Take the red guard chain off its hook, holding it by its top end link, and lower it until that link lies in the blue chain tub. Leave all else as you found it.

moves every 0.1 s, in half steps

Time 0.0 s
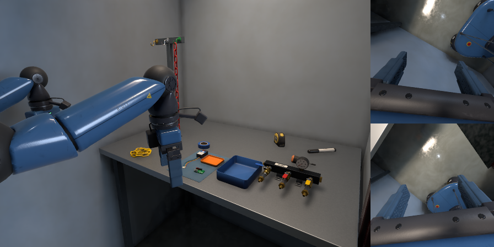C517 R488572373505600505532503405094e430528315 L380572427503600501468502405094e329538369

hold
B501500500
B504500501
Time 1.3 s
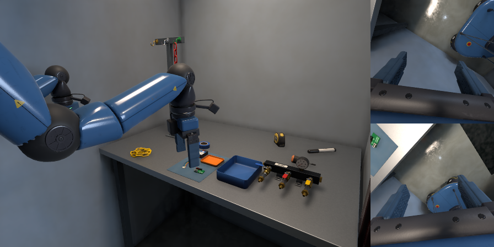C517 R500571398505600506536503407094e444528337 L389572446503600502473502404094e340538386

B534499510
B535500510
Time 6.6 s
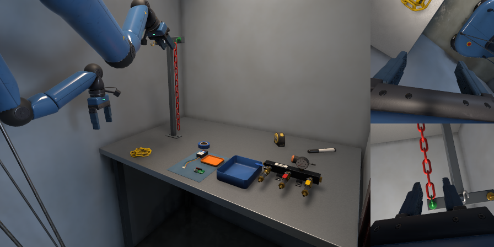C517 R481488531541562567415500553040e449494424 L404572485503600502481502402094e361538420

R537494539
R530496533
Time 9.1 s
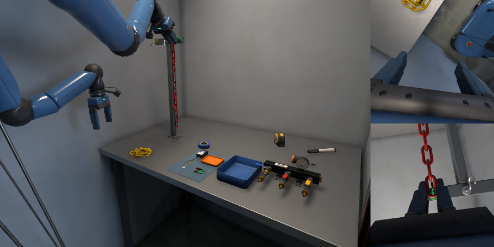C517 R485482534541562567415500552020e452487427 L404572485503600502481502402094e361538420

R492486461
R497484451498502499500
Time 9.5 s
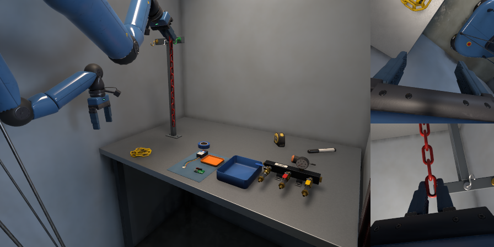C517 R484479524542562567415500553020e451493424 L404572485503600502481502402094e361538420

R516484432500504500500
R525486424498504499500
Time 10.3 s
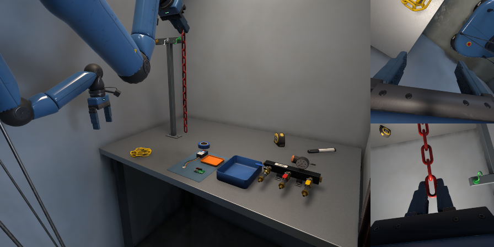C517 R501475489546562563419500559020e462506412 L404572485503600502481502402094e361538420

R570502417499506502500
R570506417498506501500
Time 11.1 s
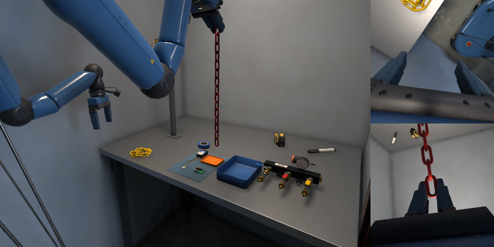C517 R531479455551563559424500565020e481515394 L404572485503600502481502402094e361538420

R549518441500504500500
R541520449500504500500
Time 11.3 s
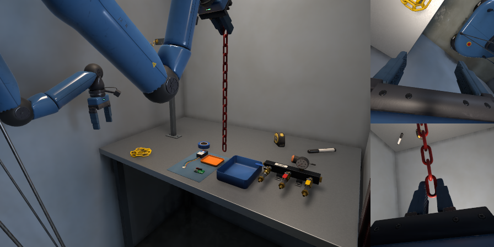C517 R537481448552563558425500566020e483517389 L404572485503600502481502402094e361538420

R535520456500506500500
R529518462
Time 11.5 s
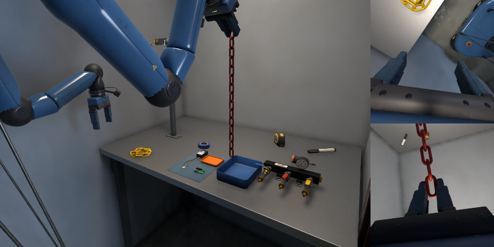C517 R541483443553563557427500568020e484518385 L404572485503600502481502402094e361538420

R523516469500502500500
R519514476500502500500
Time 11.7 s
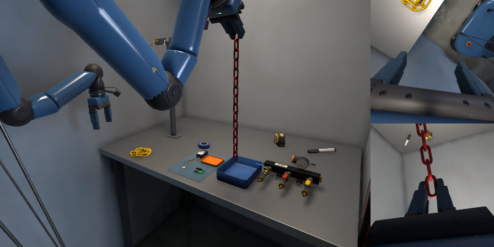C517 R544485439553563557427500568020e485520383 L404572485503600502481502402094e361538420

R513510483
R508506488500502500500
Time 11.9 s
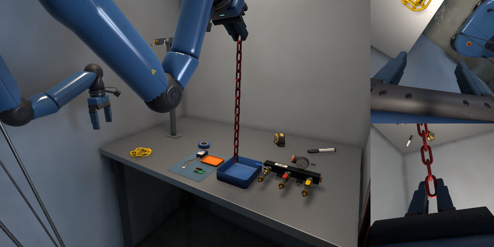C517 R545487437553563556427500569020e485520381 L404572485503600502481502402094e361538420

R504502493
R501500498
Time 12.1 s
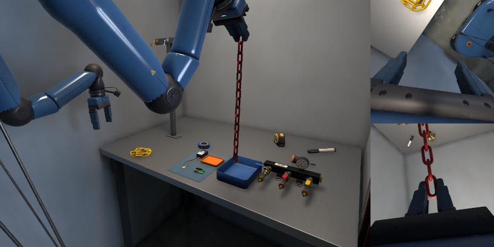C517 R546487436554563556428500569020e485521380 L404572485503600502481502402094e361538420

hold
hold
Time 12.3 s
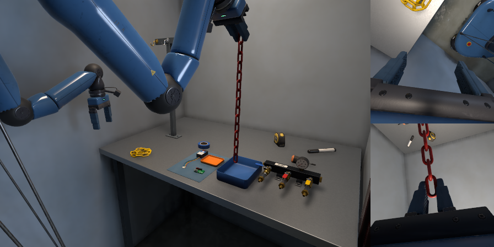C517 R546487436554563556428500569020e485521380 L404572485503600502481502402094e361538420

R500516500
R500538500
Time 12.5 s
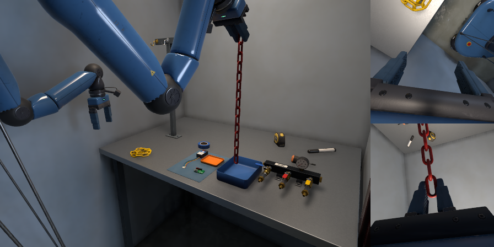C517 R546488437554563556428500569020e484522380 L404572485503600502481502402094e361538420

R501562498498500501500
R501580498
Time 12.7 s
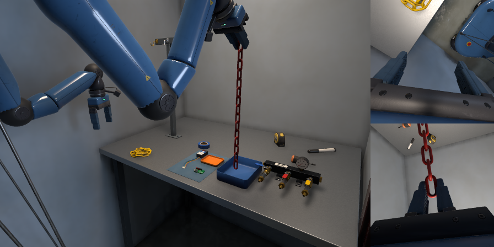C517 R546495436554564555428500569020e481525377 L404572485503600502481502402094e361538420

R500594500498500501500
R500598500
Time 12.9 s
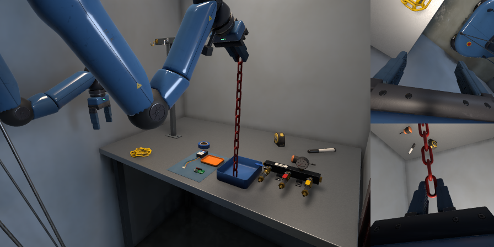C517 R546505437554564555428501569021e475529372 L404572485503600502481502402094e361538420

R500604500497500503500
R501602502497500503500
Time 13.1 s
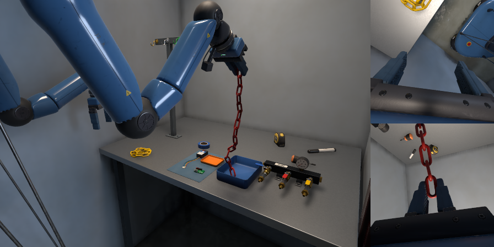C517 R546517437553565554428501569020e470533368 L404572485503600502481502402094e361538420

R503600505
R503598505498500501500
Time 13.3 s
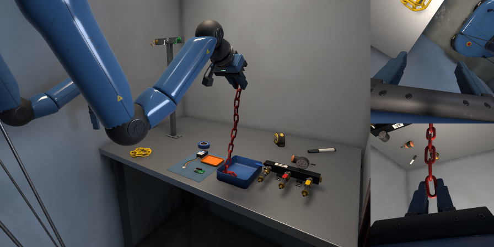C517 R546528437552566554428501569020e465535364 L404572485503600502481502402094e361538420

R504598507497500503500
R506598508
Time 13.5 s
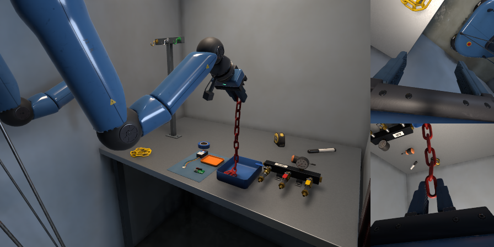C517 R547539438551568553428501569020e462536362 L404572485503600502481502402094e361538420

R506600510499500502500
R506600510498500501500
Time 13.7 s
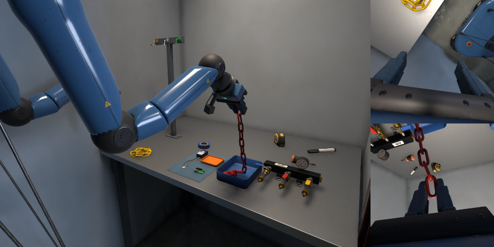C517 R548550439551568553428500569020e460537360 L404572485503600502481502402094e361538420

R508598510498500501500
R509598513498500501500
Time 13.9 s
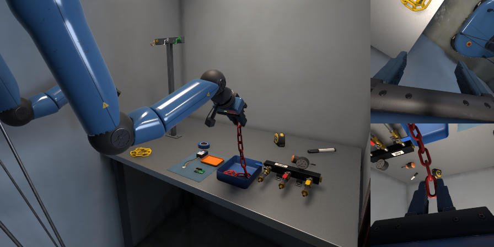C517 R549562440550569552428500569020e459538360 L404572485503600502481502402094e361538420

R509598513497500503500
R509596513
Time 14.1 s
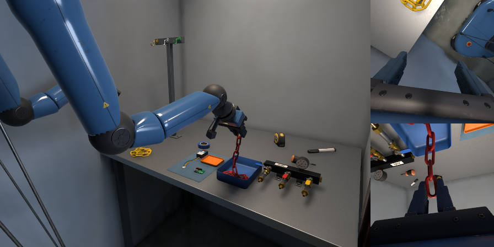C517 R550573442550570551428500569020e459537360 L404572485503600502481502402094e361538420

R508590515499500502500
R510582515498500501500
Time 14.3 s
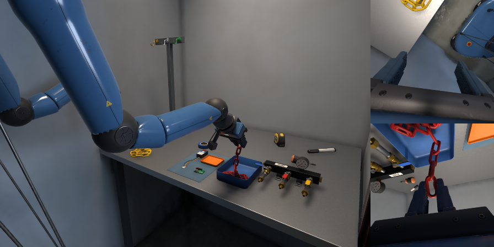C517 R551583443549571551428500569020e461537362 L404572485503600502481502402094e361538420

R512572516498500501500
R512562518499500502500
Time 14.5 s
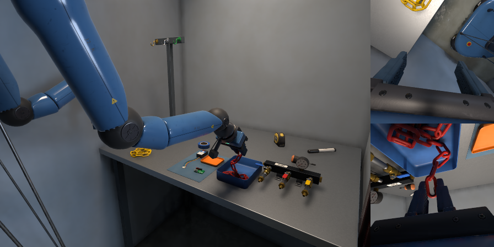C517 R552592445549572550428501569020e464536364 L404572485503600502481502402094e361538420

R514552518499500502500
R513544520498500501500
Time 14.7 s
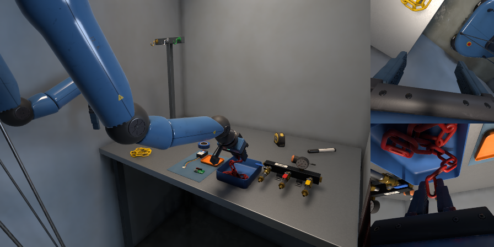C517 R553598447548572550428500569020e467534367 L404572485503600502481502402094e361538420

R511532520
R510524515
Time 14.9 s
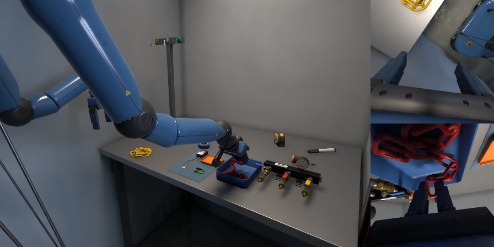C517 R555601450548572550428500569020e470532371 L404572485503600502481502402094e361538420

R506522508
R501522502
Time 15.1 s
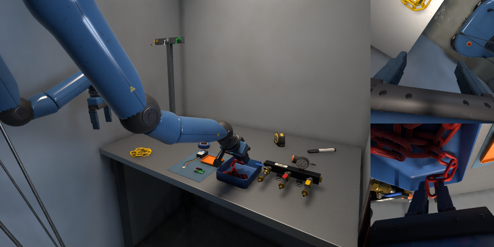C517 R556603451549572550428500570020e473530373 L404572485503600502481502402094e361538420

R498518499495498503500
hold
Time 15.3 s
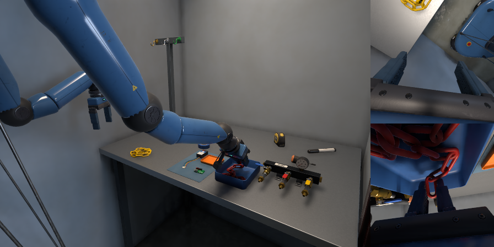C517 R556605451548573549428501569020e473529374 L404572485503600502481502402094e361538420

hold
hold
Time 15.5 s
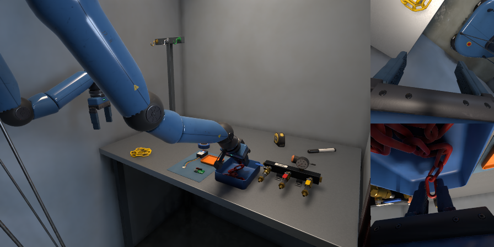C517 R556605451547573549428500569020e474529374 L404572485503600502481502402094e361538420

hold
hold
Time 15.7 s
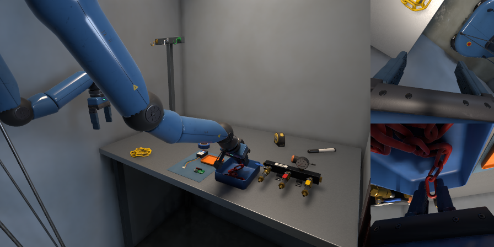C517 R556605451547573549428500569020e474529374 L404572485503600502481502402094e361538420

hold
R500500500500500500520
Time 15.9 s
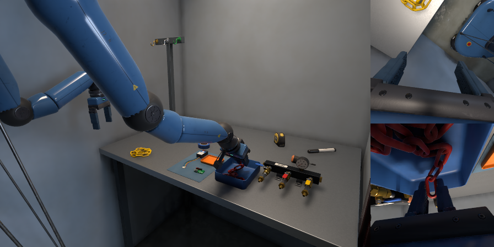C517 R556605451547573549428500569020e474529374 L404572485503600502481502402094e361538420

hold
hold
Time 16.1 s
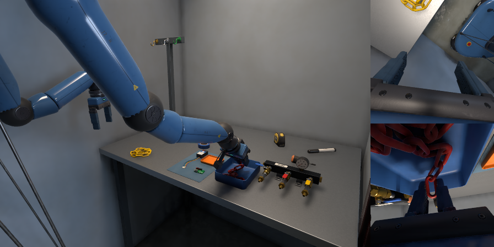C517 R556605451547573549428500569020e474529374 L404572485503600502481502402094e361538420

hold
hold
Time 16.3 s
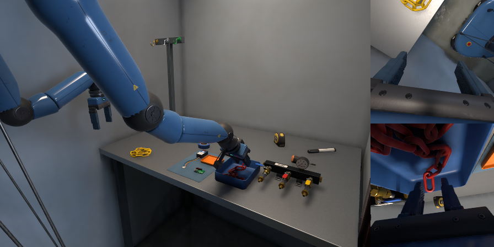C517 R556605451547573549428500569040e474529374 L404572485503600502481502402094e361538420

hold
hold
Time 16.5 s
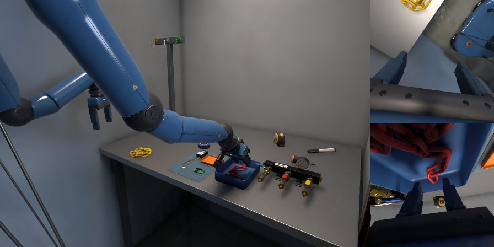C517 R556605451547573549428500569040e474529374 L404572485503600502481502402094e361538420

R499486498
R495464495
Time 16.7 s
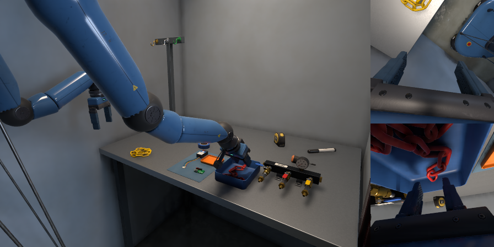C517 R556604451547573549428500569040e473530373 L404572485503600502481502402094e361538420

R487438486
R477418477500500500520
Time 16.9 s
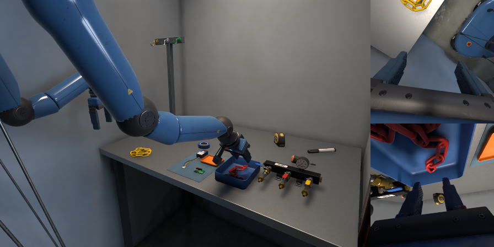C517 R555597450547573549428501569040e469532370 L404572485503600502481502402094e361538420

R469412469
R464414463502500501530
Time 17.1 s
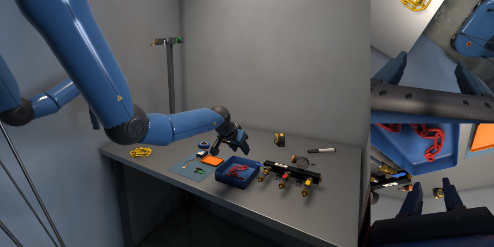C517 R551587446547573549428500569040e464535365 L404572485503600502481502402094e361538420

R468432466
R476452473
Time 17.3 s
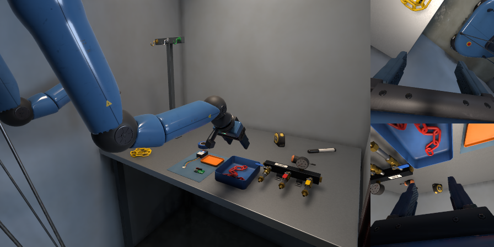C517 R547579442547573550428500569067e459537361 L404572485503600502481502402094e361538420

R486474484
hold
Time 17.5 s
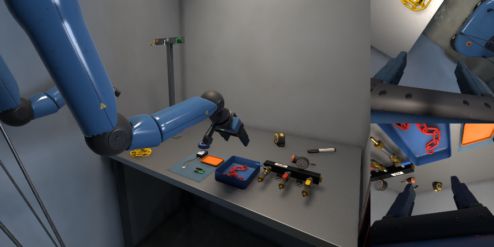C517 R546576440547573550428500569070e457538359 L404572485503600502481502402094e361538420

R500500500
hold
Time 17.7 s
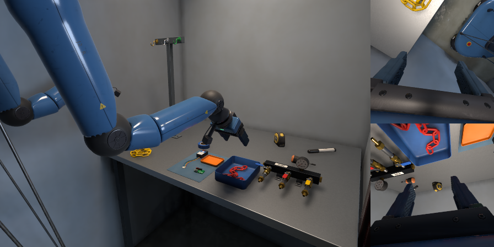C517 R546576440547573550428500569070e457538359 L404572485503600502481502402094e361538420

hold
hold
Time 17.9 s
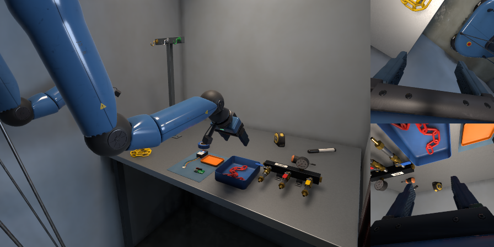C517 R546576440547573550428500569070e457538359 L404572485503600502481502402094e361538420

hold
hold
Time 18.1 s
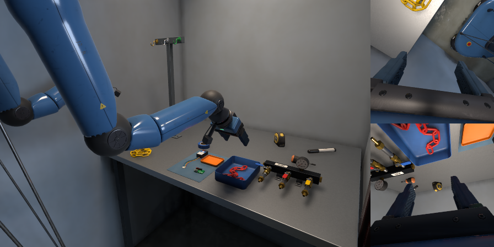C517 R546576440547573550428500569070e457538359 L404572485503600502481502402094e361538420

hold
hold
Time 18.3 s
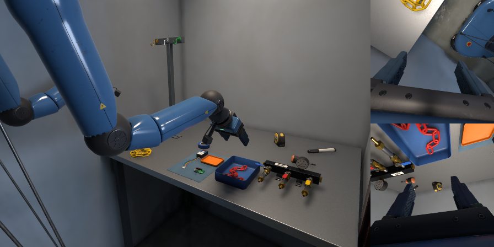C517 R546576440547573550428500569070e457538359 L404572485503600502481502402094e361538420

hold
hold
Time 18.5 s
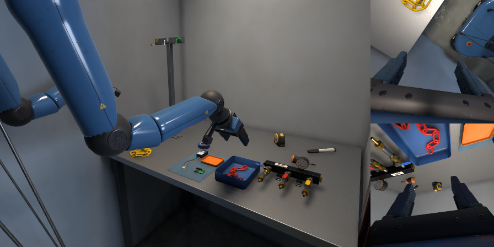C517 R546576440547573550428500569070e458538359 L404572485503600502481502402094e361538420

done
